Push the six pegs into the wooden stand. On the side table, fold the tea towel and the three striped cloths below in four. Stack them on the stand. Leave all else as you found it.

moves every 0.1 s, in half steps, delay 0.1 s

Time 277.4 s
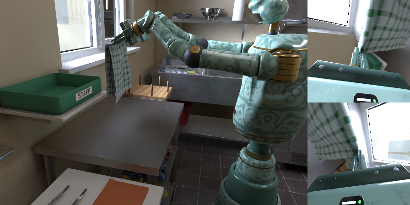C520 R461524575415547522454412512004e569530583 L449526533415548522546588488003e542531474

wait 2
B501498500
B502493500
B504486500
B506478500
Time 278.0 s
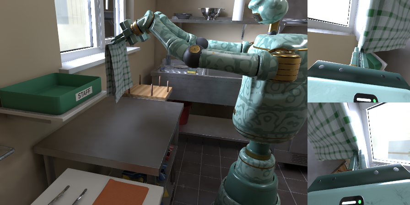C520 R461524576415547522454412511004e569530585 L449526533415548522546588488003e542531475

B507471500
B508464499
B510458499
B512453500
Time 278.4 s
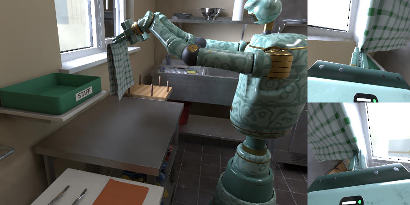C520 R461524587415547522454412512004e569530597 L449526544415548522546588488003e542531488

B514447500
B515443500
B515439500
B516435499
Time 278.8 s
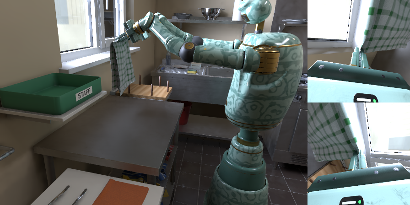C520 R461524612415547522454412512004e569530621 L449526570415548522546588488003e542531511

B517433499
B517432500
B517430500
B517431500
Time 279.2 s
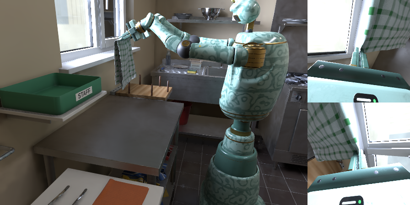C520 R461524643415547522454412512004e569530651 L449526600415548522546588488003e542531541

B517432499
B517433499
B517435500
B516438500
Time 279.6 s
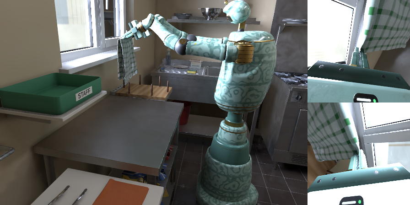C520 R461524674415547523454412512004e570530682 L450526632415548522546588488003e542531572

B514443500
B513448500
B512452499
B510457499
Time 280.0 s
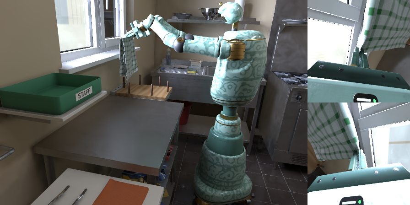C520 R461524700415547522454412512004e570530708 L450526658415548522546588488003e542531598

B509465500
R503498497 B508471500
B505478500
B503485500
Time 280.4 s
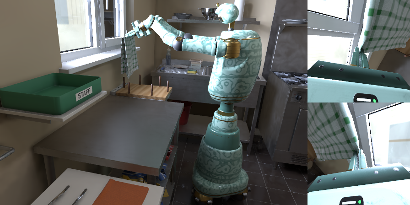C520 R462524717415547523454412512004e570530725 L450526675415548522546588488003e542531615

B502492500
hold
hold
hold
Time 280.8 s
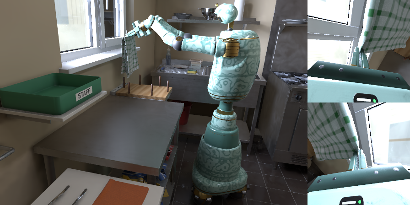C520 R462524722415547523454412512004e570530729 L450526679415548522546588488003e542531619

hold
hold
hold
hold
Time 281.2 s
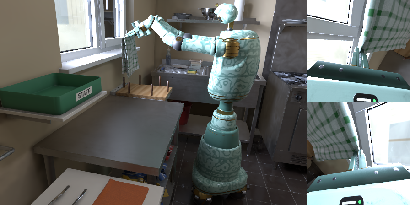C520 R462524721415547523454412512004e570530729 L450526679415548523546588488003e542531619

hold
hold
hold
hold
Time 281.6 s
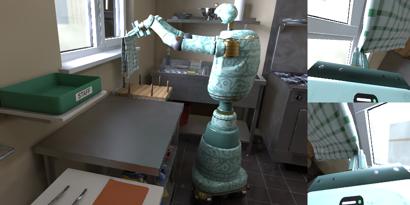C520 R462524721415547523454412512004e570530729 L450526679415548523546588488003e542531619

hold
hold
hold
hold
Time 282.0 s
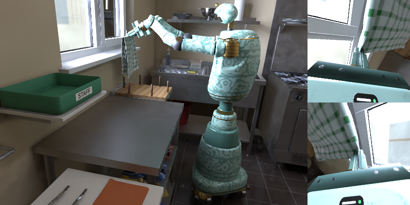C520 R462524721415547523454412512004e570530729 L450526679415548523546588488003e542531619

hold
hold
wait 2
R496500490 L498500490
R491504480501498501500 L497500480500498503500
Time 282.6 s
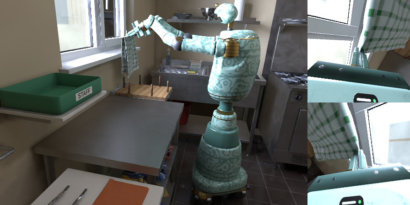C520 R461524721415547523454412512004e570530729 L450526679415548523546588488003e542531619

R488510469500494503500 L495504468502496504500
R485518466499494504500 L494512463502494504500
R487528473502494504500 L495524473500494503500
R493536482 L498534482500496503500
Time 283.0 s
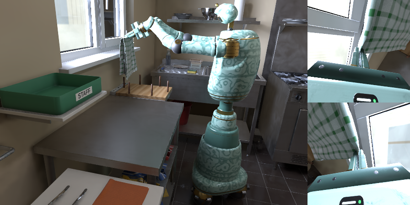C520 R458528715413545520456411510004e569531725 L448528672413545520544589490003e540535614

R497542489500496503500 L501542490500496503500
R498540493 L501544493
R500542497500498503500 L501544496501498501500
R500544497500498503500 L501542496500498503500
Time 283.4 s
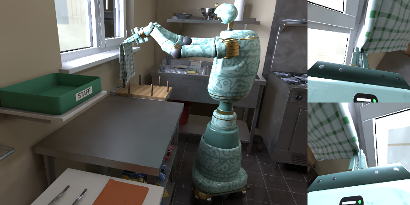C520 R457537713412544518457410509004e569537726 L448538670412544518543590491003e540543611

R499544499500498503500 L501544499500498503500
R499542501500498503500 L500544500500498503500
R500538500 L500538500
R500534500501498501500 L503532500500498503500
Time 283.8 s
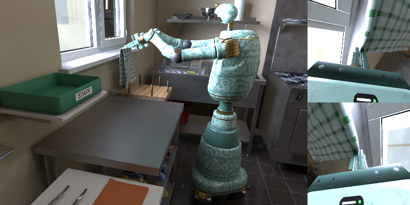C520 R456546713411542517459409508004e570544728 L448547670411542517541591492003e541549609

R500526500 L501526499
R500518500 L501518499
L501510499
R503502500
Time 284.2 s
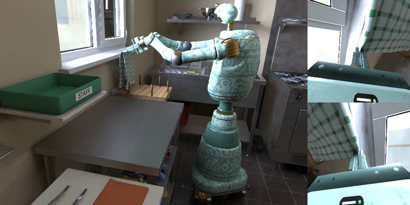C520 R456552713410541516459409507004e571547728 L448553670410541516540591492003e541553608

hold
hold
hold
hold
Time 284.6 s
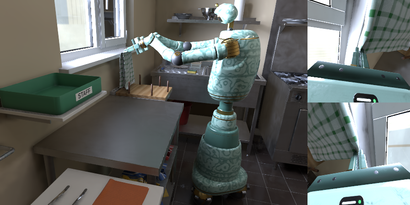C520 R456552713410541517459409507004e571548729 L448553670410541516540591492003e541553608

hold
R503496500
hold
hold
hold
